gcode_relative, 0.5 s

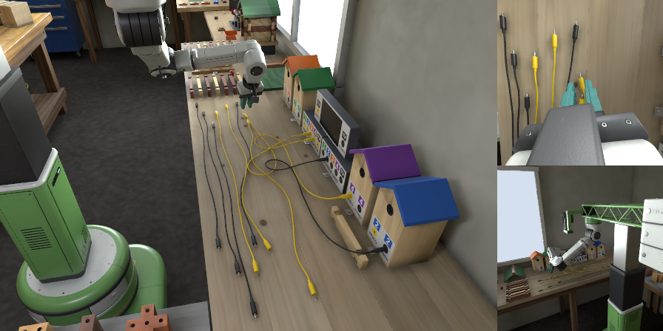R 659 336 65, -8 41 -91, 98 20 0, 20. Base. Camera 422 -940 712, 15 79 -60, 98 -19 0

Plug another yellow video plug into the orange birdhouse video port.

G91 G1 X1.3 Y-0.1 Z-41.1 A-0.1 B0.0 C0.9 S16.2
